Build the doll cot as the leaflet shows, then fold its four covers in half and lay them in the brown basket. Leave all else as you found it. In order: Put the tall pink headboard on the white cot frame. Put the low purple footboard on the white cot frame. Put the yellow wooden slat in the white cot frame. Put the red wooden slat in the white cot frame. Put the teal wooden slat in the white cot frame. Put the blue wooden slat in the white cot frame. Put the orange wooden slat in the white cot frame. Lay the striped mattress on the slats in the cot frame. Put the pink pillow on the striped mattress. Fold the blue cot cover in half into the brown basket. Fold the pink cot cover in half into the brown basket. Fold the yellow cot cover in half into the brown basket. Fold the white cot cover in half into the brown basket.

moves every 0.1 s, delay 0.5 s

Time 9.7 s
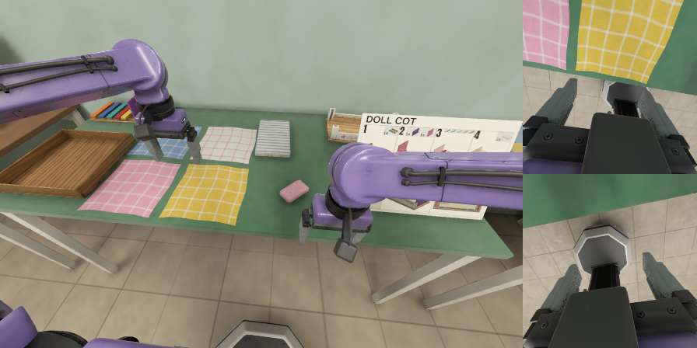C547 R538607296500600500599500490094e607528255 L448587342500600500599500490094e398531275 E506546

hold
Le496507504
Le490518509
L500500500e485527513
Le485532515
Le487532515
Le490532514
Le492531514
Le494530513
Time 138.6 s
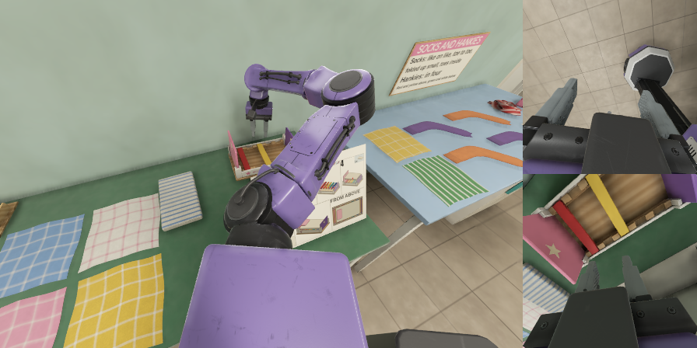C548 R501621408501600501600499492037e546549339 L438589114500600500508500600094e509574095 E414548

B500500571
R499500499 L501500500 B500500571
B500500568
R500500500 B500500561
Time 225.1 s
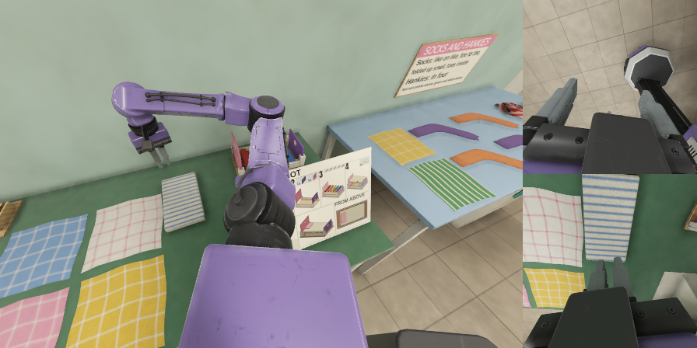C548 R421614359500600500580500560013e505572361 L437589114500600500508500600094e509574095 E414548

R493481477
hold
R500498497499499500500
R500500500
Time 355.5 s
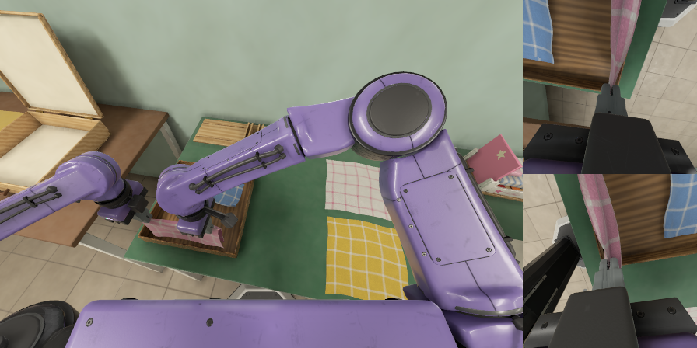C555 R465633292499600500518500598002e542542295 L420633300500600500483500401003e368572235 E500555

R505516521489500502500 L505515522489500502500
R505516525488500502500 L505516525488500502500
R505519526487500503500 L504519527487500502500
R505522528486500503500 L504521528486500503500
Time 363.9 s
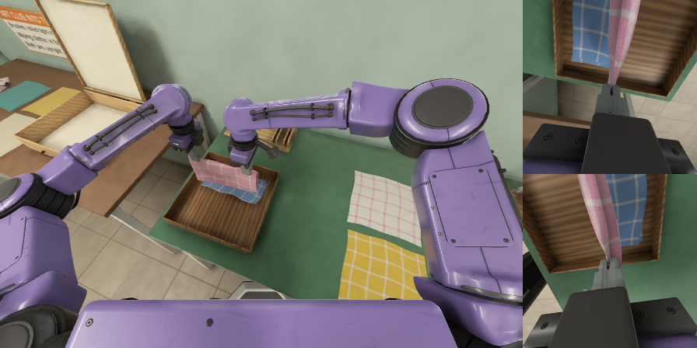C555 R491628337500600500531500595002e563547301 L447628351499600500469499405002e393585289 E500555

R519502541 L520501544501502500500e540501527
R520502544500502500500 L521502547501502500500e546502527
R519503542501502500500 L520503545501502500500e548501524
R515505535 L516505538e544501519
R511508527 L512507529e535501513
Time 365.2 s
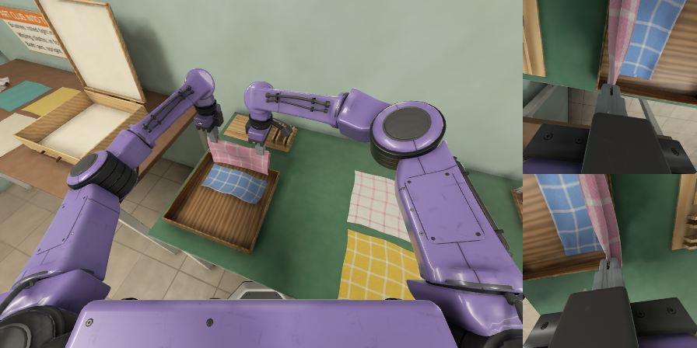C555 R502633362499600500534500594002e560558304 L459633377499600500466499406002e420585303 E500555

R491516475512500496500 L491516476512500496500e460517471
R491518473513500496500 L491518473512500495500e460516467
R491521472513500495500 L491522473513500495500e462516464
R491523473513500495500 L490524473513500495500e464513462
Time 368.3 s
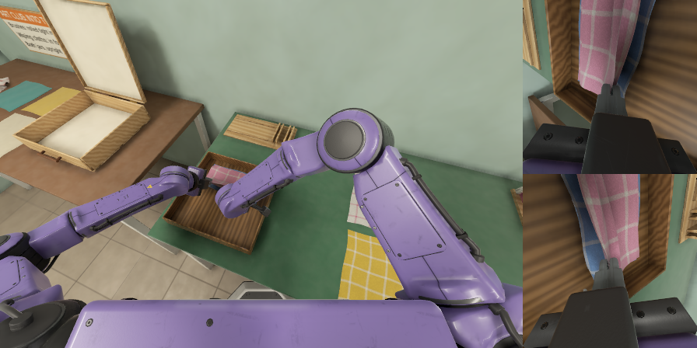C555 R493664336519582554528443577002e538556299 L450664352519582554472557423002e380601265 E500555

hold
hold
hold
R501500501501501500500 L501500503501501500500
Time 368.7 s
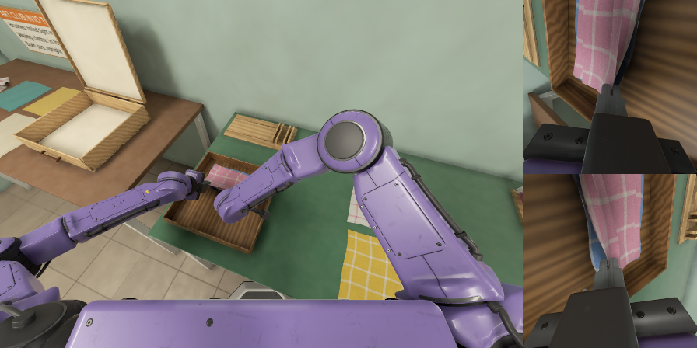C555 R492664334518581556525441576002e539557300 L448664348518581556474559423002e378600262 E500555

R501500502502502499500e501507502 L502499505502502499500
R501500504503503499500e503509503 L503499508502503499500
R502500505503503499500e505510504 L503500509503503499500
R502500506503503499500e504508503 L504500510503503499500
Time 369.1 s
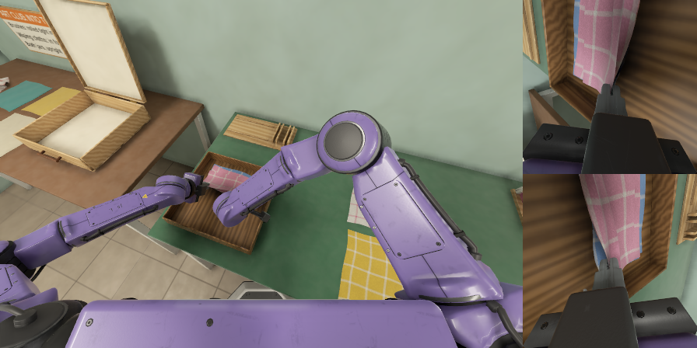C555 R492664333518580557524440576002e539558300 L448663347518580557475560424002e377600261 E500555

R503500505503503499500e504509503 L504500509503503499500
R502500505502503499500e504509503 L503500509
R502500504501503500500e505508503 L503499508501502500500
Re503506502 L502499506
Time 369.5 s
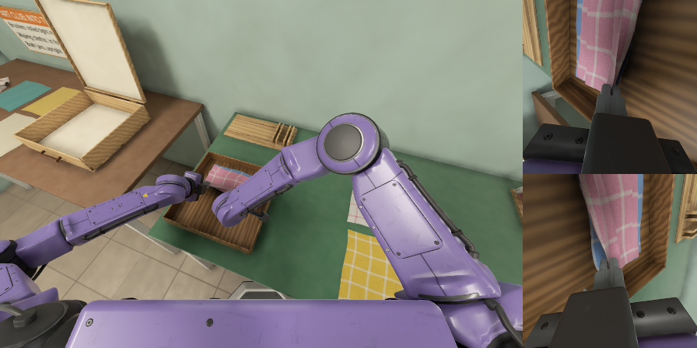C555 R492664334520579559526438574002e539559300 L448663348520579558474561426002e378600261 E500555

R501500501500501500500
hold
hold
hold
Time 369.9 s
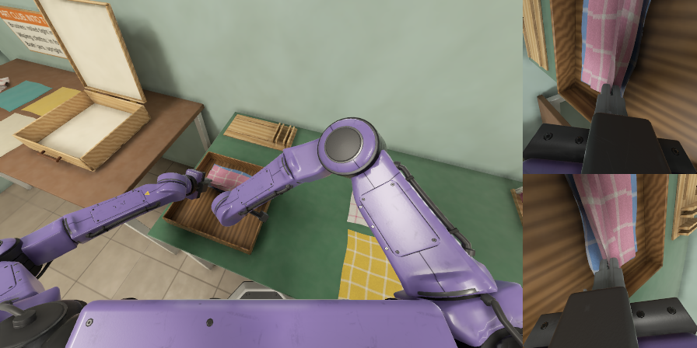C555 R493664335523577560527436572002e540563301 L450664352522577560472564428002e379601262 E500555

R502494505495500502500 L501494503495500502500
R503488509489499504500 L502488507489499504500
R505480514484499506500 L504481512484499506500
R506475516482499507500e542492507 L506477515482499507500
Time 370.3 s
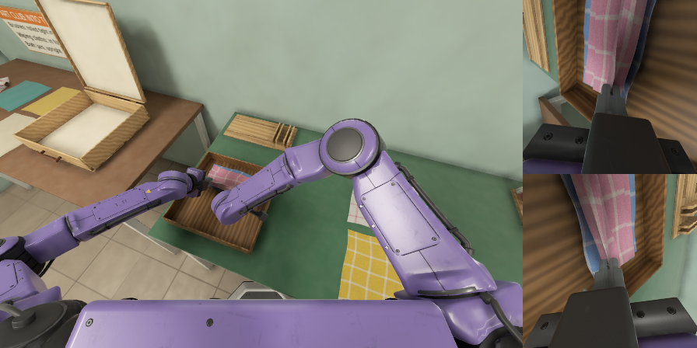C555 R493663336523577560528436571002e541564302 L450663353523577559471564428002e379601263 E500555

R507472519481499508500 L507474517481499507500e524495538
R508472521481499508500 L507474519481499508500e529495540
R509475523481499507500 L508476520481499508500
R509478524481499507500 L508479522480499508500
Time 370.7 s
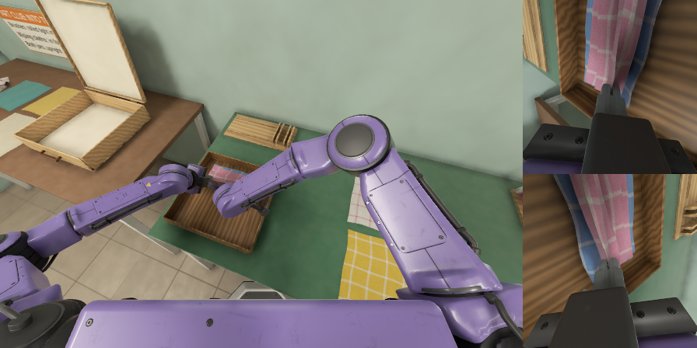C555 R493662337522580556529440574002e545563303 L451662354521580556471560425002e380601266 E500555

R509482524481499507500 L508483523480499507500
R509486524481499507500 L508486523481499507500
R508490522484499506500 L508490520484500506500
R507494518487500505500 L507493517487500505500
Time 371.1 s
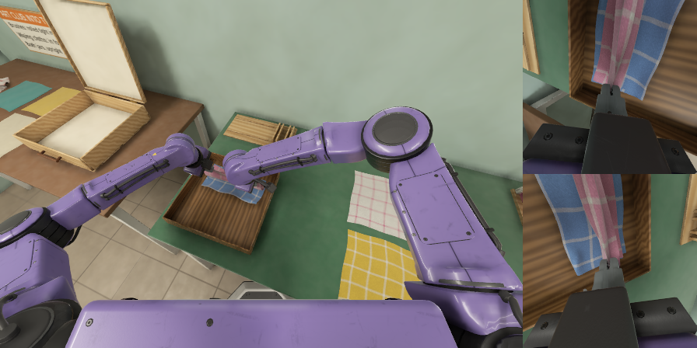C555 R496652344512593535533463587002e558561305 L453653360512593535467537413002e387599278 E500555

R505496513490500504500 L505497514491500504500
R503498509493501502500 L503498510494501503500
R502499505496500501500 L502499506496501502500
hold
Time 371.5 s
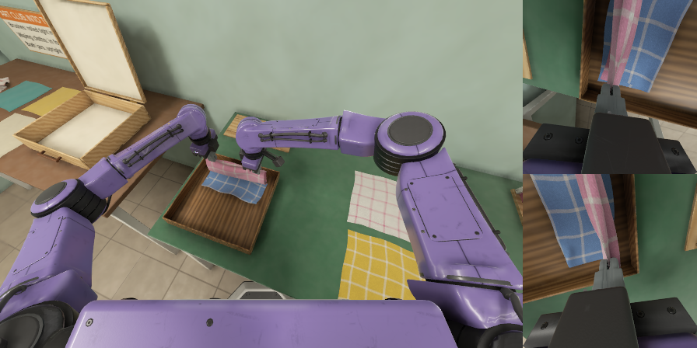C555 R499646352504599513534487593002e565564305 L455647368504599512466513407002e401595292 E500555

hold
hold
hold
hold
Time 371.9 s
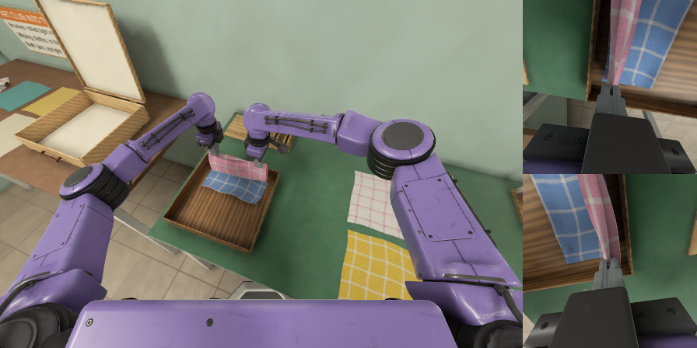C555 R500645357500600501534499594002e564568306 L457646372500600501465500406002e414591299 E500555

hold
hold
hold
hold
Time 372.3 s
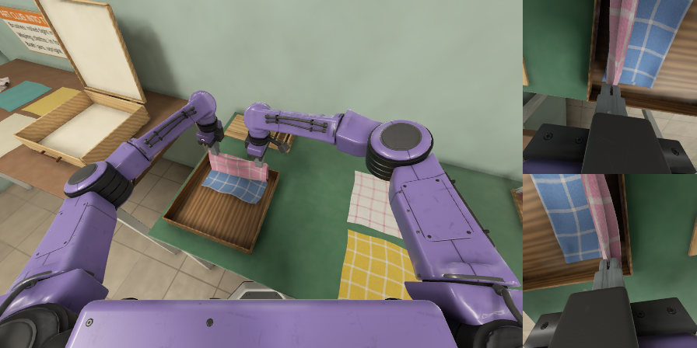C555 R500645357500600500534500594002e564568306 L457646373499600499465499406002e416591301 E500555

hold
hold
hold
R500505499500501500500 L500503499501500500500
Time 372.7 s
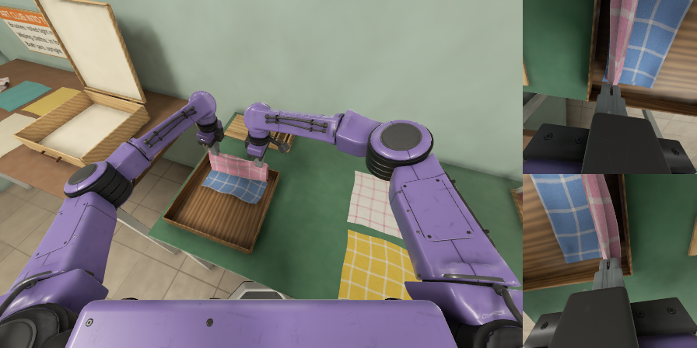C555 R500645357500600500534500594002e564568306 L457646373499600499465499406002e416591300 E500555

R499509497502501499500 L499505498503500499500e493509495
R497511492506501498500e503501500 L497508493506501498500e481513488
R494510485510501496500 L494508487510501496500e467513481
R492511479514501495500 L492511480514501495500e455513472
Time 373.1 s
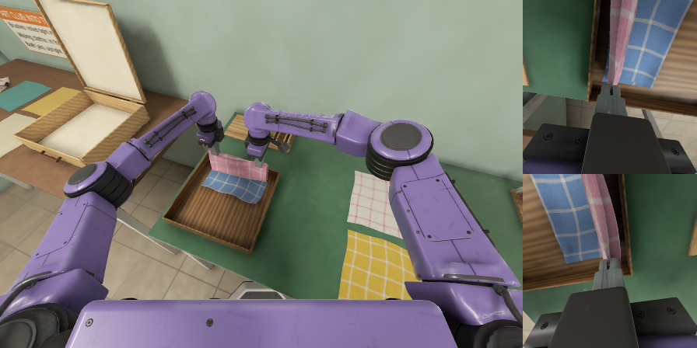C555 R500645357500600500534500594002e564568306 L457646373499600499465499406002e416591301 E500555

R491513475517500494500 L491513476517500493500e451514465
R491517474518499493500 L491517474518500493500e452513460
R492519475519499493500 L491519474519499492500e456513457
R492521476519500493500 L491521475519500493500e461511456
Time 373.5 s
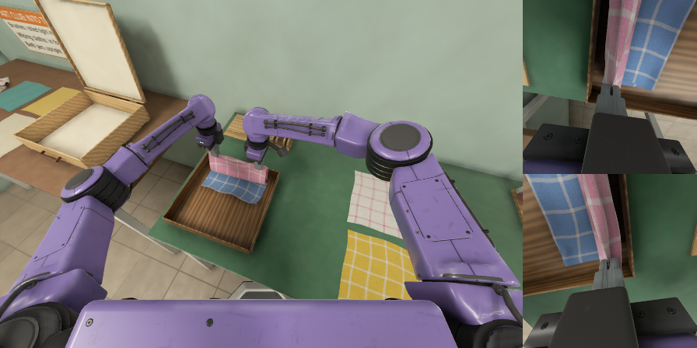C555 R500648355501600504535496594002e564569306 L457648372501600504464504407002e413593299 E500555

R493521477519500493500 L492521476519500493500
R493520480518500493500 L493519480518500493500
R494518483517500494500 L494518482517500493500
R495515487514500495500 L496514487514500495500
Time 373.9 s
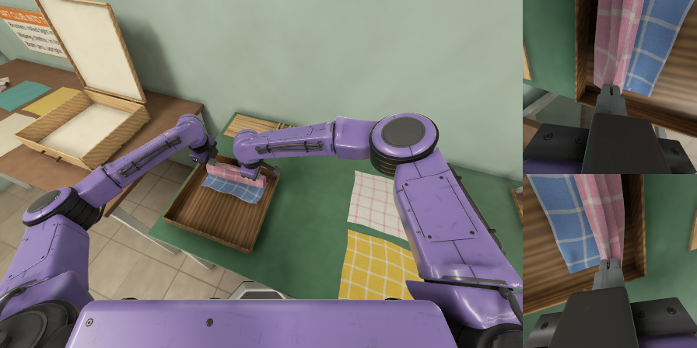C555 R497652348509597524534475591002e563564306 L454653364508597524465525410002e398598288 E500555

R497511491511500496500 L497510490511501496500
R499506495e488505498
hold
L500501499
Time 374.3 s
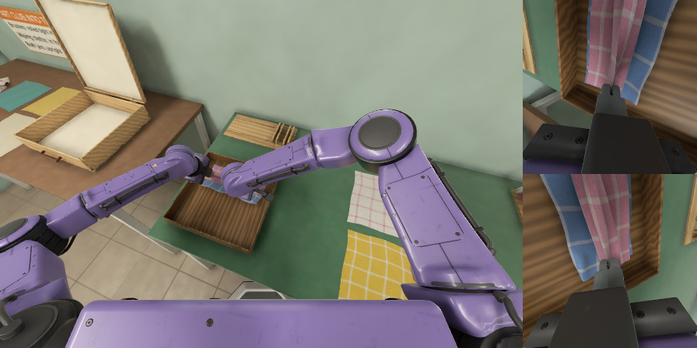C555 R494660340516588545531453582002e554562304 L451660356516588544469547417002e385601274 E500555

hold
hold
L500500500
R500500500500500500523 L500500500500499500524
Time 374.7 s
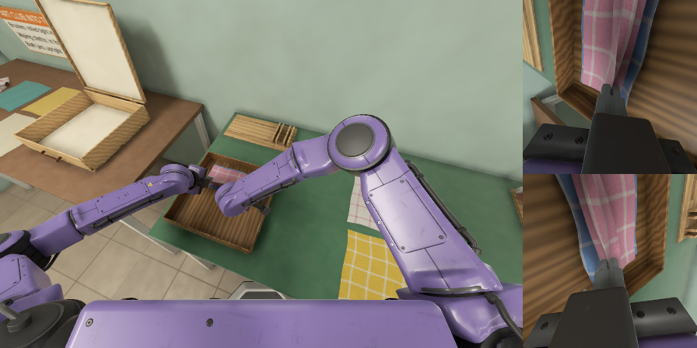C555 R493663337520581554529442576002e545563303 L450663353520582554471558424002e381601266 E500555

R500500500500499500500 L500499500
L500499499
R500499500 L500499499500499500500
R500499498 L499499497
R499499495 L498500495
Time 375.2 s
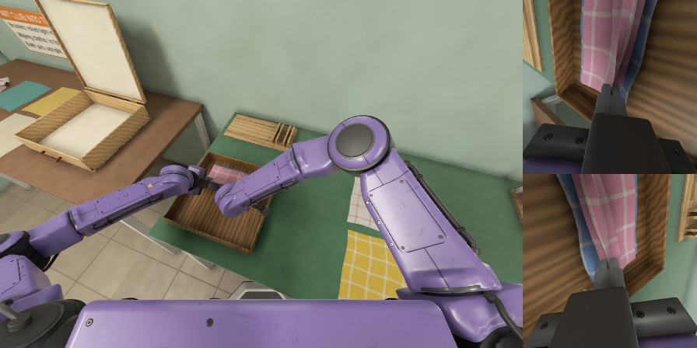C555 R493663337520581555528442576002e545563303 L450663353520582554471558424002e380601266 E500555

R497499491 L497499491
R495498486 L496498486
R493496482 L494496482
R492494478498500501500 L492495478498500501500e490491486
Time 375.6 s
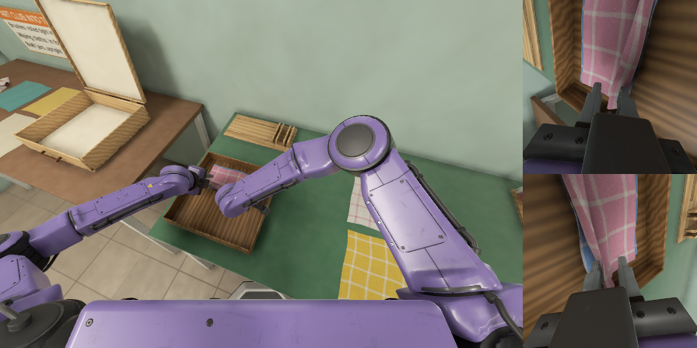C555 R493663337519581555528442576025e545563303 L450663353519581555472558424026e380601266 E500555

R492490477495500502500 L492491477495500502500e491490488
R492486477492500503500 L492486477492500503500e492489491
R494480480489500504500 L493480480489500504500
R495475483486500504500 L494474483486500505500
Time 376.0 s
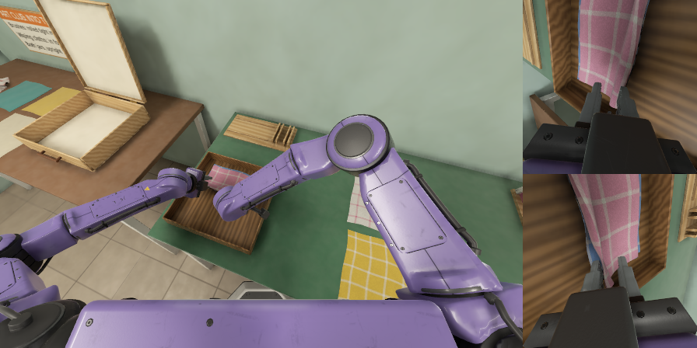C555 R492663334519581555528442576025e544562302 L449663349519581555472558424026e379600264 E500555

R496477487487500504500e522491503 L496476487487500504500
R497485493 L498484493491500503500
R499494497
hold
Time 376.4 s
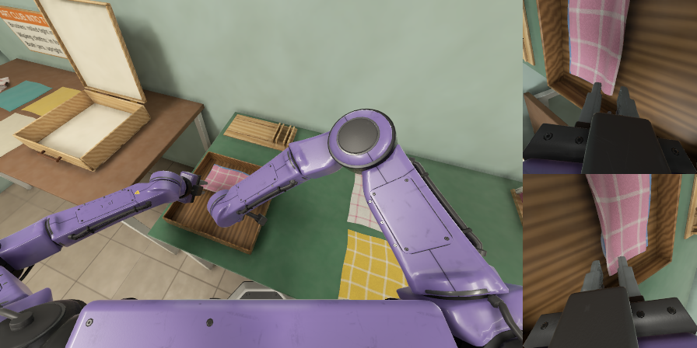C555 R489659326517585550529447580025e544559302 L446659342517585550471553420026e376596260 E500555

hold
hold
B500500499
B500500492
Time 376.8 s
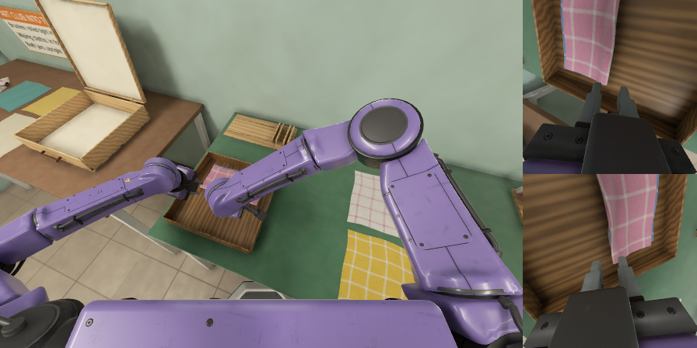C555 R488652322513591539531459586025e550556302 L444652337513591539469541414026e375592261 E500555

B500500479
B500500463
R502500501 L502500501 B500500449
B500500438
R502500500 L502499501500501500500 B500500431
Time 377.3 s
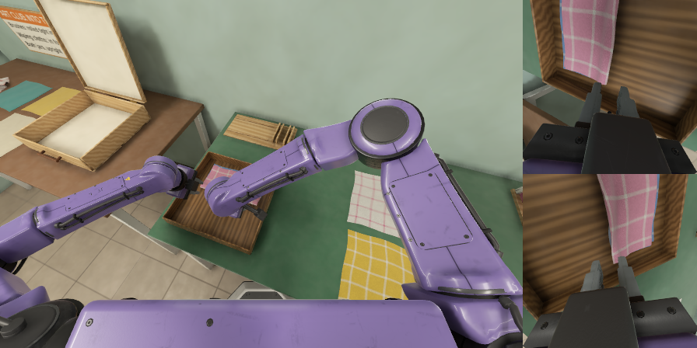C555 R488652322514591538531459586025e550556302 L445652337513592538469540414026e375592261 E500555

L501499500 B500500427
B500500427
B500500430
B500500437
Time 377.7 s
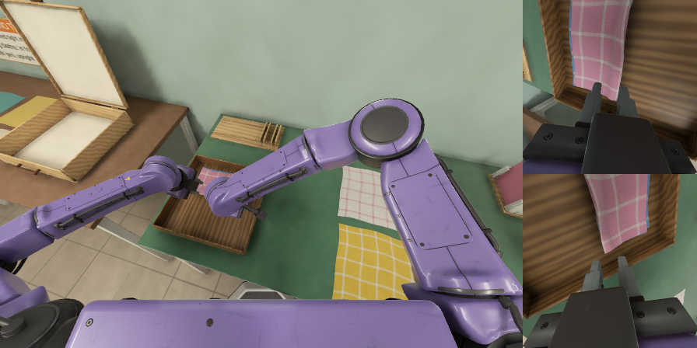C555 R488652322514591538531459586025e551556303 L445652338513592538469540414026e376592261 E500555

B500500447
B500500460
L499500499 B500500474
hold
